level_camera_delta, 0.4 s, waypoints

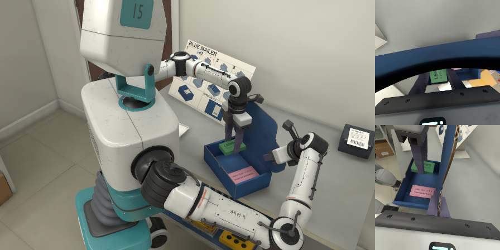R 299 825 881, -28 74 61, 90 -2 44, 2. L 178 837 962, -1 100 0, 43 0 -90, 53. Base. Camera 951, 0 61 79, 100 -1 0

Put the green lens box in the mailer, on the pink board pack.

R500500500500500500498 L539504437500500499490 B500500500
